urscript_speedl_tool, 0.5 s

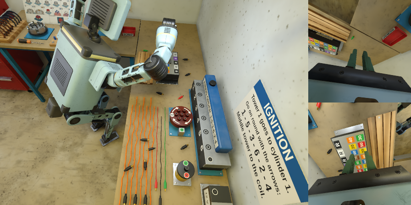R 111 721 909, -1 100 0, -100 -1 3, 30. L -186 649 1197, 42 90 10, -24 0 97, 18. Base. Camera 912, 5 81 58, 100 -6 0

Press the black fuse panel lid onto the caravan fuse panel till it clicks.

halt
